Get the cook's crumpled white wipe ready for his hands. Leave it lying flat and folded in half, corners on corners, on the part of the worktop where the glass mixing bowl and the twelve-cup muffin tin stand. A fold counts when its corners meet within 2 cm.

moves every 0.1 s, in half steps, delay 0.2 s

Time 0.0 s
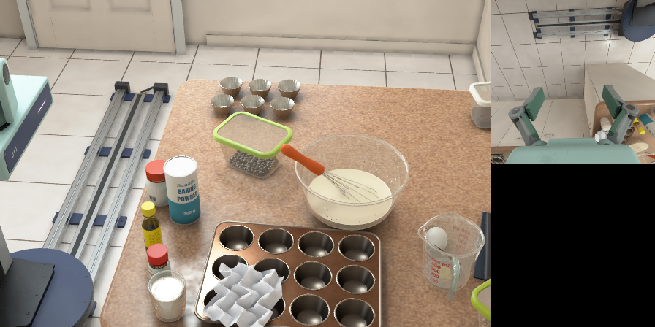C539 R340706436500600500513500599096e339659459

hold
R516502504500496500500
R540506509500492500493
R574510517500484500500
R603514522500478500489
R619516526500474500500
R627516527500472500496
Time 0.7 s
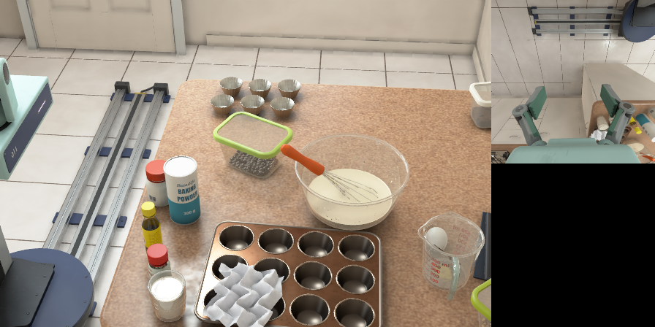C539 R348707438500600500507500600085e344660460

R631516529500470500500
R631516529500470500496
R631516529501472498500
R631516529501472498496
R631518529501472498500
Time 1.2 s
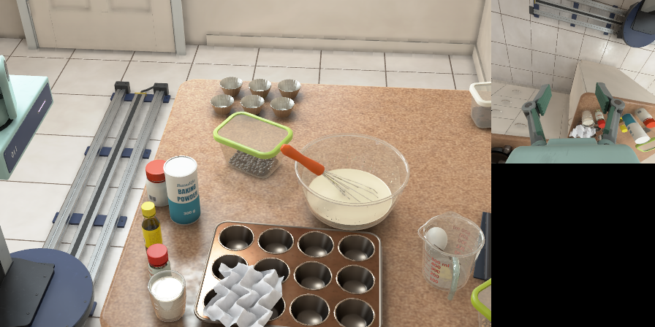C539 R376711444499600500485500599077e368663465

R632518527500470500496
R632518527500470500500
R631516529500472500496
R631516529501472498500
R631516529501472498496
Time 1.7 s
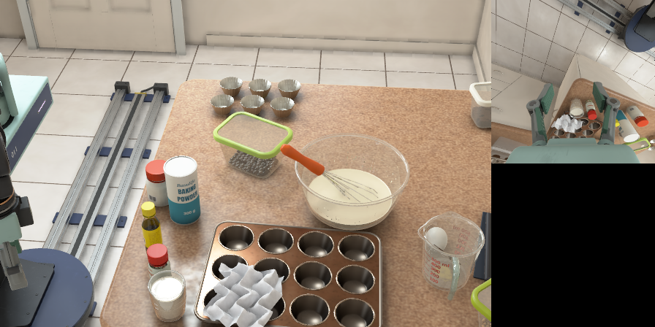C539 R404715450499600500464500593066e393666470

R631518529501472498500
R631518529500472500496
R631518529500470500500
R629516528501470498496
R629516528501472498500
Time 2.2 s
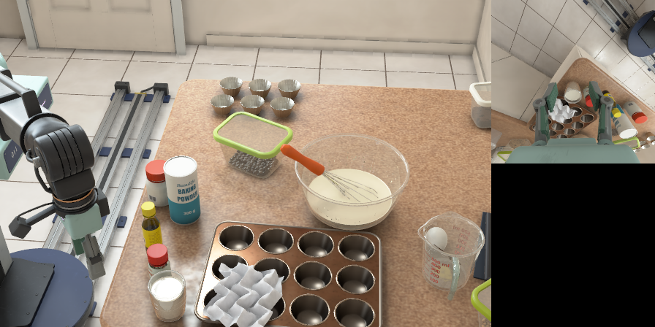C539 R433718456499600500446499584056e418669475

R629518528499472497496
R631524529498470499500
R629530528500468500494
R625538526500464500500
R619544526501460498495
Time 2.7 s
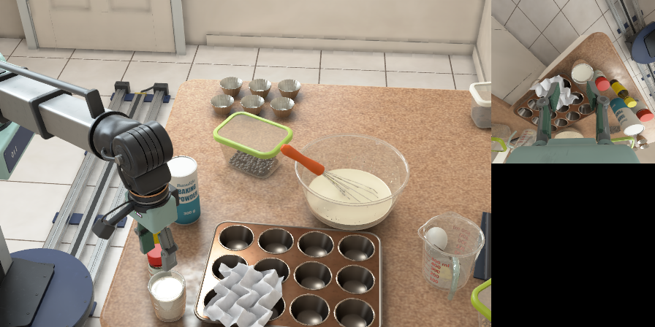C539 R458722462500600500430500571048e443673480

R615550526501456498500
R610554526501456498500
R597550521500460500500
R577542516500468500500
R550526511500480500500
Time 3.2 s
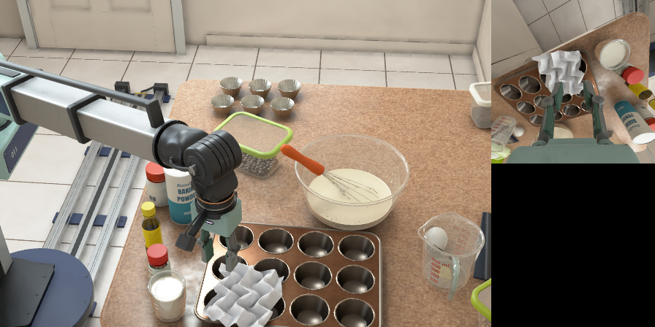C539 R486733468500600500410500544036e467681484

R524512505501490498497
hold
hold
R500500500
hold
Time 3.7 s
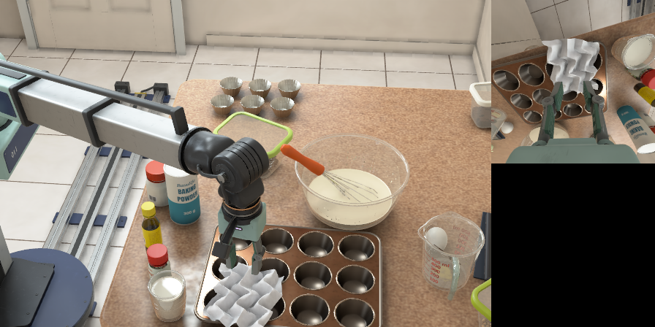C539 R495737470500600501406500533033e477686486

hold
R500520500
R500540500
R500562500
R502570501
R500570500
R500562500
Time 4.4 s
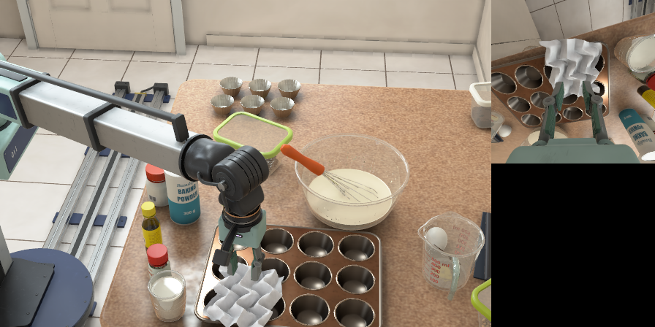C539 R495741470500600501406500533033e477691486

R500552500
R500544500
R500530500
R500514500
hold
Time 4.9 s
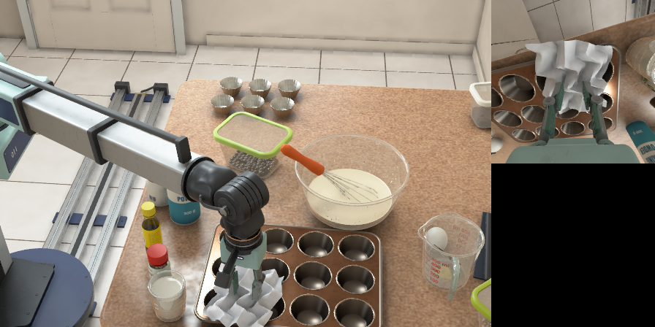C539 R495756470500600501406500533033e477702486

R500500500500500500490
R500500500500500500490
R500500500500500500490
R500500500500500500490
R500500500500500500490
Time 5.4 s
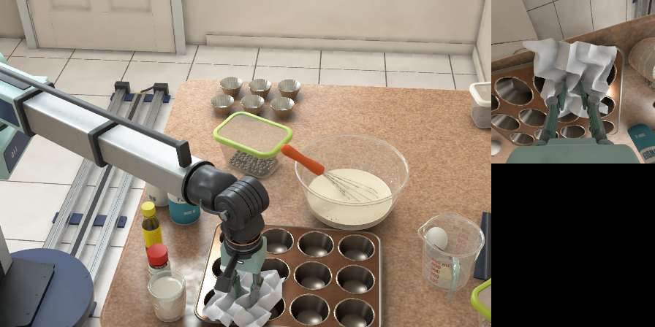C539 R495758470500600501406500533023e477704486

R500500500500500500490
R500500500500500500494
R500500500500500500493
R500500500500500500494
R500500500500500500495
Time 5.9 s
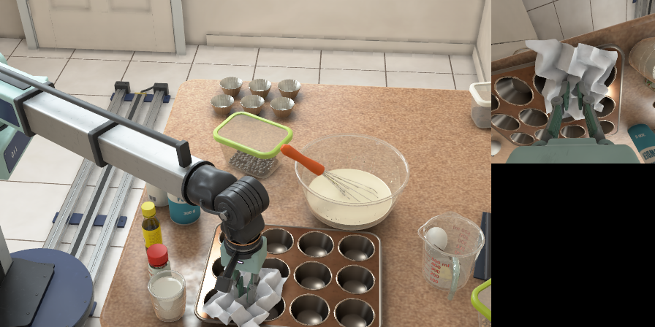C539 R495758470500600501406500533013e477704486

hold
hold
hold
hold
hold
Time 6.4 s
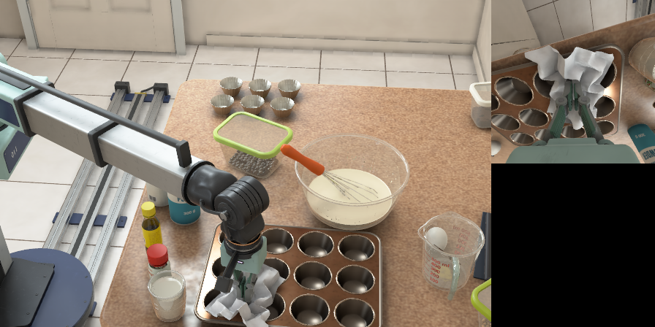C539 R495758470500600501406500533002e477704486

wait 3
R500496500
R500486500e502486501
R500470500e500470500
R500452500e500452500
R500440500e502442501
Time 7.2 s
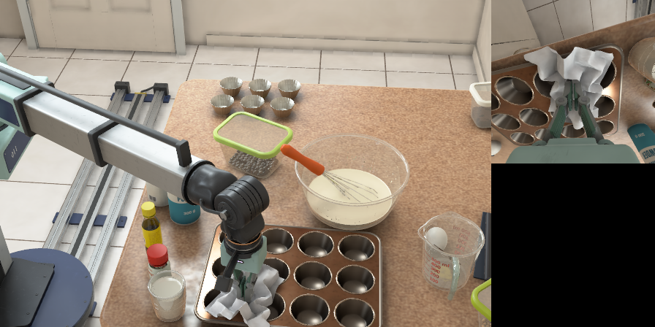C539 R495757470500600501406500533002e477703486

R500438500e502438501
R500440500e500440500
R500444500e502444501
R500442500e502442501
R500444500e502444501
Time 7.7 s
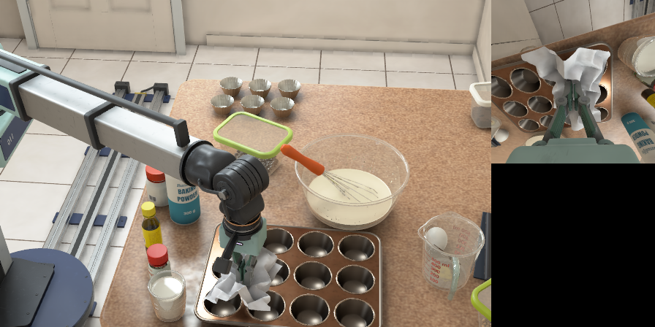C539 R495745470500600501406500533002e477691486

R500444500e502444501
R500450500e500450500
R500462500e501460503
hold
hold
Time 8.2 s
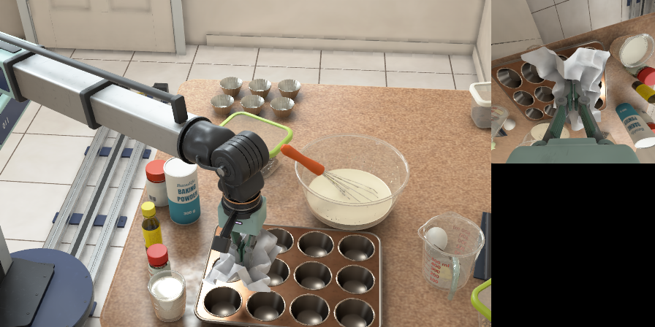C539 R495734470500600501406500533002e477679486

hold
hold
hold
hold
B500504500
B500516500
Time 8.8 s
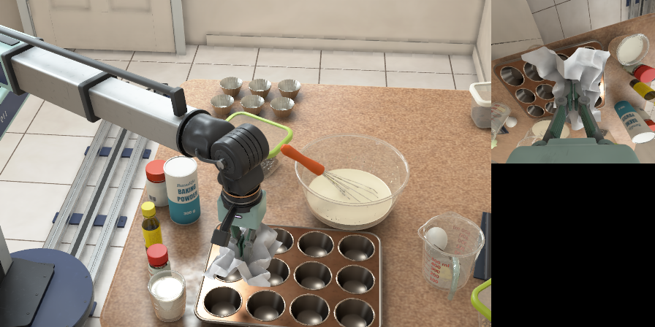C539 R495730470500600501406500533002e477677486

B500533500
B500546500
B500550500
B499546500
B499535500
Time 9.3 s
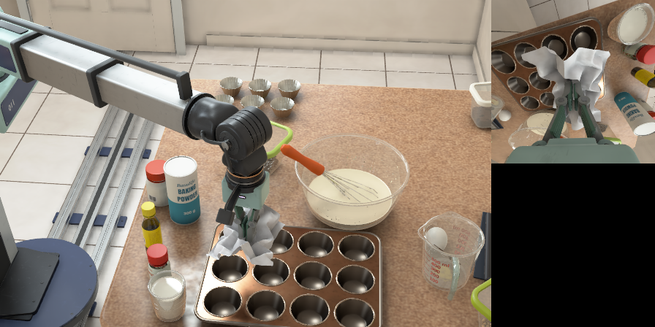C539 R497730485500600501406500533002e478677498

R499500497500500500500 B500518500
hold
hold
hold
hold
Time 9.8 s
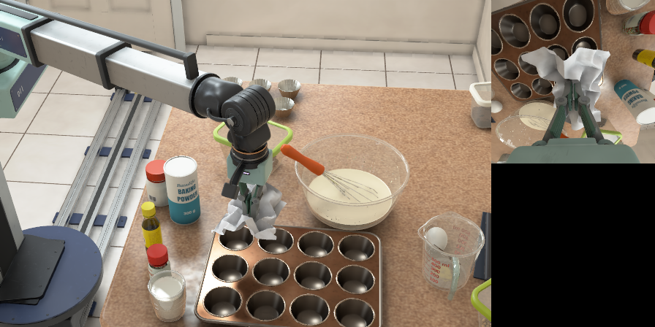C539 R498730497500600500406500533002e480677514

hold
R501498503
R507484512
R514466527
R523442545
R532424563
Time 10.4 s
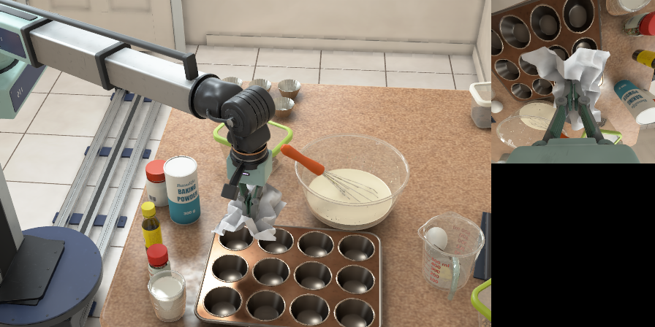C539 R499730497500600500406500533002e480676514

R538414577
R543414584500502500500
R545426589500510500500
R545442589500520500500
R547462590502530501500
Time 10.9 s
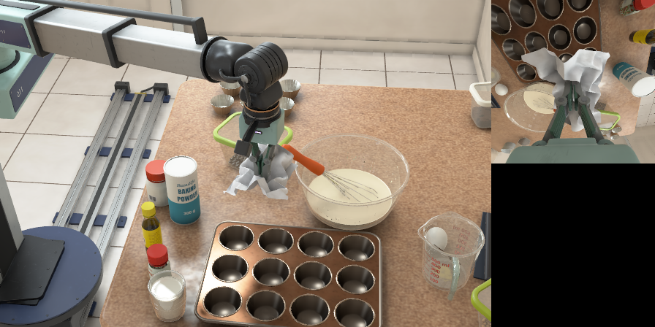C539 R505714511500600500406500534002e486662526

R547478590502538501500
R548490593500544500500
R549496596500546500500
R548498597500546500500
R549500596501546498500
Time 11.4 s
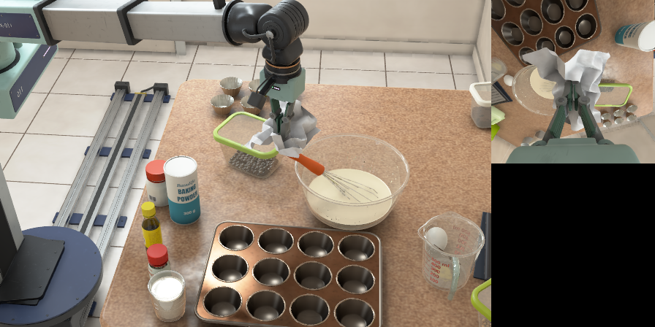C539 R515706530499600500416499554002e495655543

R549500596501546498500
R549500596500546500500
R549500596500546500500
R550500596500546500500
R550500598500546500500
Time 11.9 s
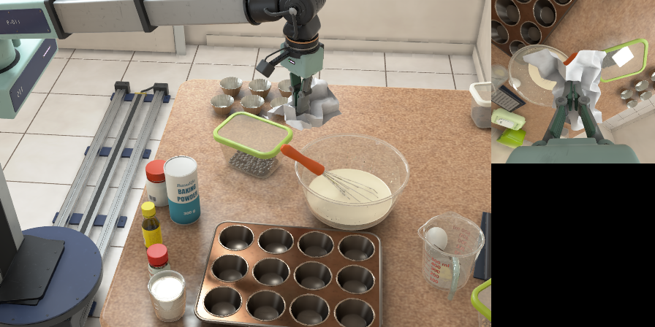C539 R525706549500600500436500577002e504655562

R549500596500546500500
R549500596503546499500
R549500596503546499500
R549500596500546500500
R549504596500546500500
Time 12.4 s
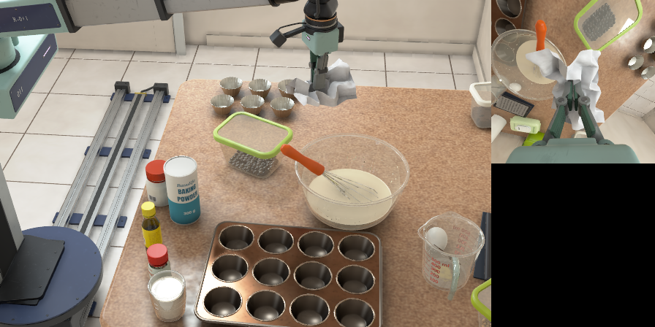C539 R537706572500600500469500595002e514655581

R546512592500546500500
R544522587500544500500
R546538588500534500500
R545554589500522500500
R544576587500512500500
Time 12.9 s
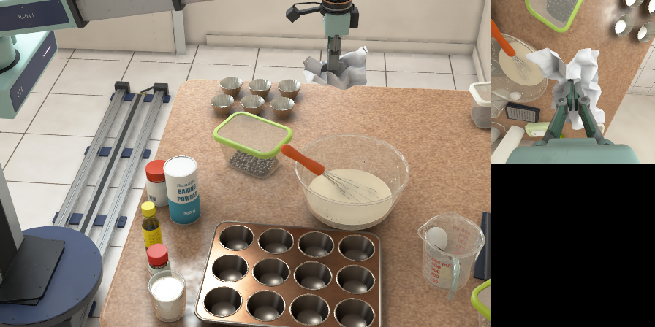C539 R547707592500600500503500600002e524656598

R541590580
R539600575
R536606571
R534608571
R534606571
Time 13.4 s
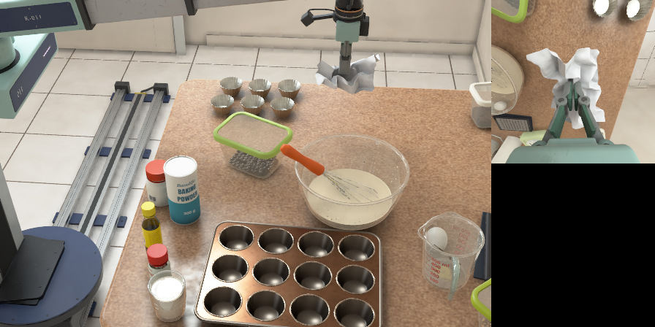C539 R556723610499600500513500599002e532671615

R535606569
R535604569
R530596557
R523586547
R516568530
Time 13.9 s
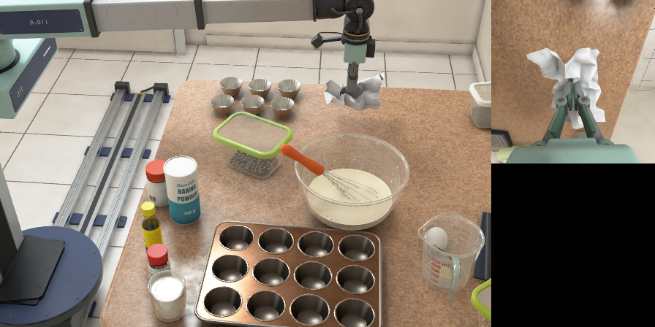C539 R564747626500600500513500599002e539691628

R509554518
R505544509
R500544504
R501542503
R500538500
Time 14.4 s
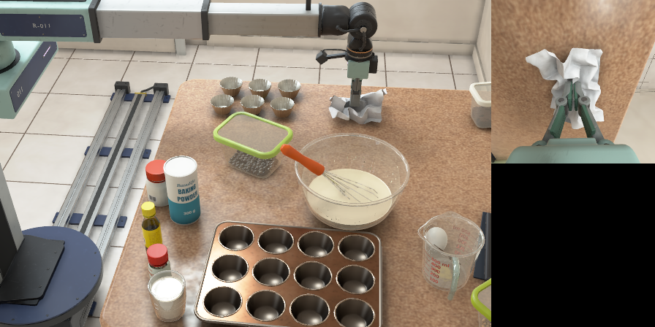C539 R567762632500600500513500599002e543705634

R500526500
hold
hold
hold
hold
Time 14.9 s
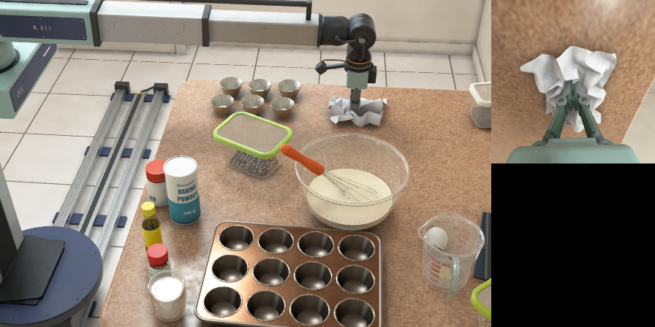C539 R567768633500600500513500599002e543711634

hold
hold
R500506500500500500514
R500508500500500500530
hold
hold
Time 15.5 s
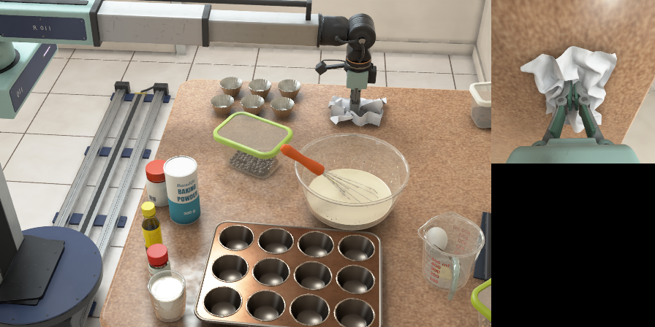C539 R567769633500600500513500599006e543711634

hold
R500508500500500500516
hold
R500508500
hold
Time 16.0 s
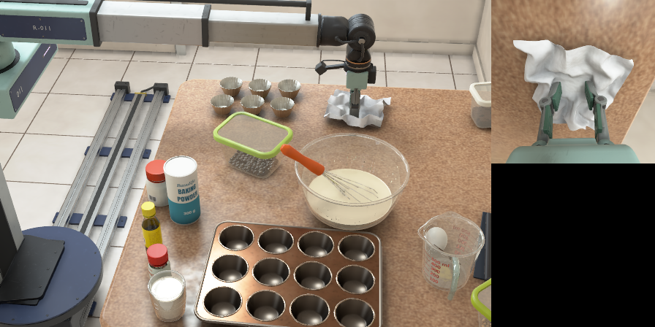C539 R567769633500600500513500599048e543711634

R500508500500500500516
hold
R500508500500500500522
R500508500
R502510501500500500522
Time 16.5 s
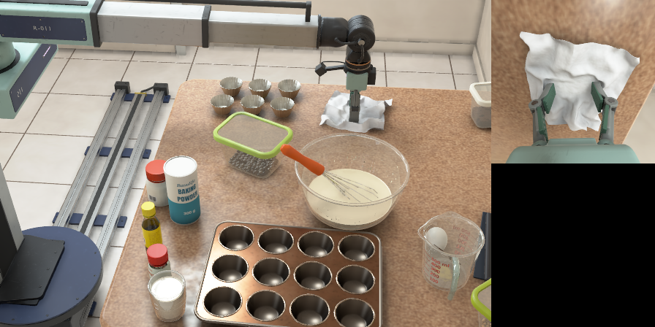C539 R567770633500600500513500599064e542712634

R500514500
R500518500
R500516500
hold
hold
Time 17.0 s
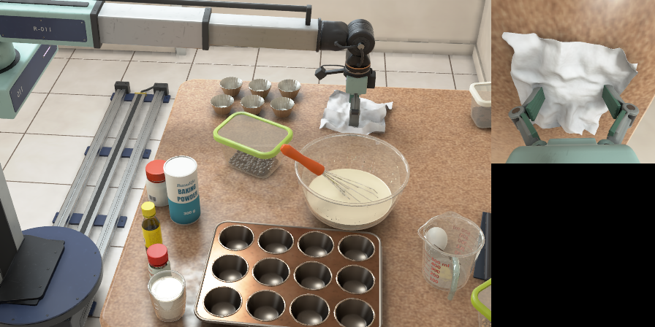C539 R567772633500600500513500599096e542714634

hold
R500488500
R501466498500500500492
R506436496500502500500
R512420493500504500467
R529438486502508501500
R545466477500514500460
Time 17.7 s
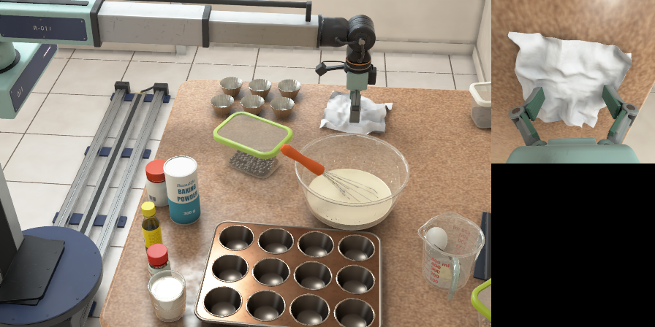C539 R568769632500600500513500599096e543710634

R554486473500518500473
R555498469500518500465
R552504472500518500500
R543510477500516500500
R530526484
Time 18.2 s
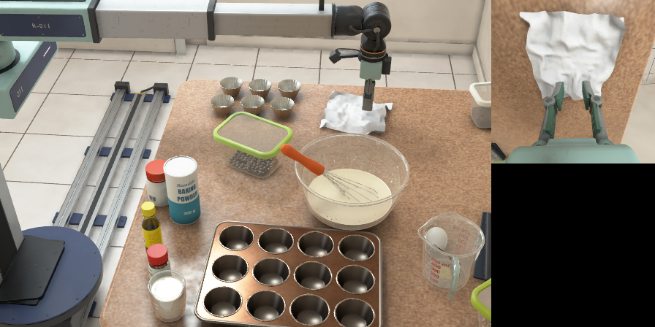C539 R575759629500600500522500598032e551702630

R518540491
R509550495500502500500
R504546500500500500516
R503530504505500498500
R504514506511500496532
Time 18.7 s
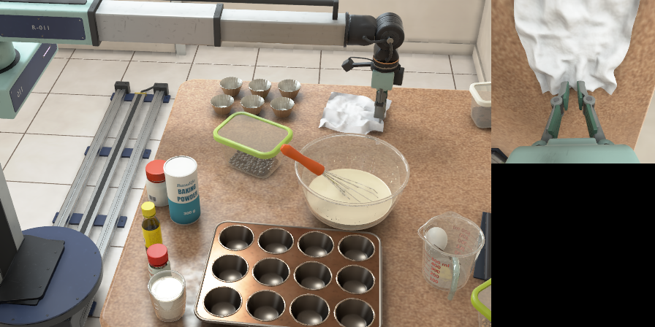C539 R583764624500600500530500595014e558708627

R503506513
R506508519505500498540
R508510524500500500540
R506512523499500502540
R507512521499500502528
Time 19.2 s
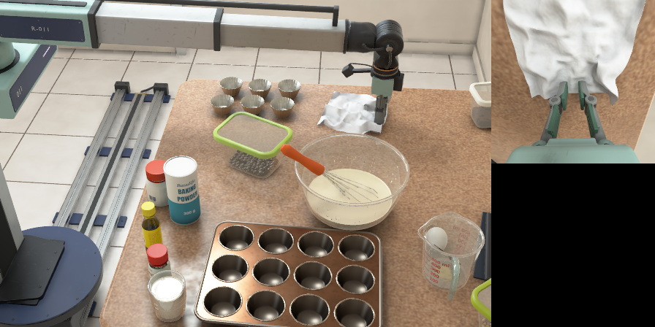C539 R584768626502600505530495595027e558711626

R508510524500500500528
R509514527
R508514529
R507494521
R504468511500500500493
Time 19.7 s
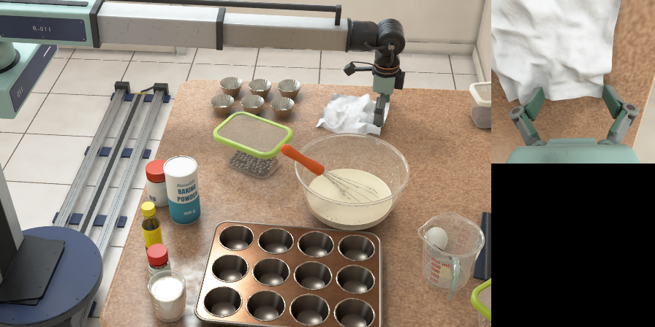C539 R585771631501600504530496595096e560713631

R501440498
R496426489500500500466
R492442480497500501500
R491466473497500501460
R489488468496500503472
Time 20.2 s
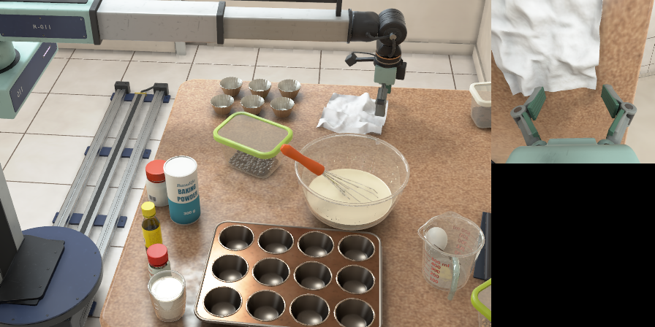C539 R586764633501600504530496595086e560706633

R488498465496500503469
R489504468
R491510473496500500500
R495526479
R497542487
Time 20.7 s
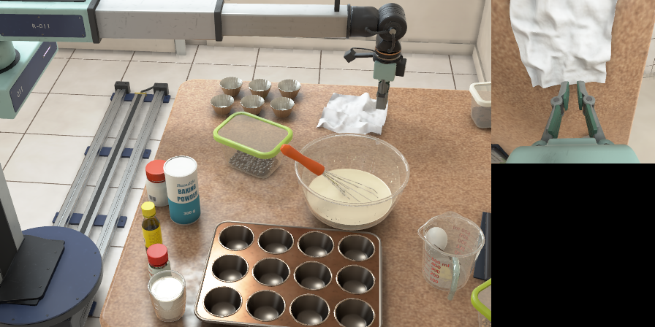C539 R584759627500600502530499595015e559703628

R499550493
R500546496500500500516
R500530496495500502500
R496514494489500504532
R496506489
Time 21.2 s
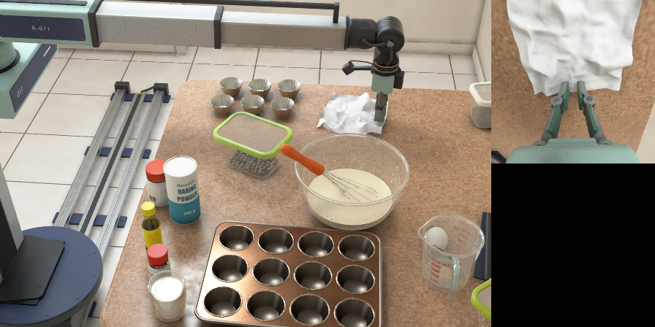C539 R583767624500600500530500595015e558710626

R495506484495500502519
R494508477
R492508476500500500522
R492508476
R492510476500500500522
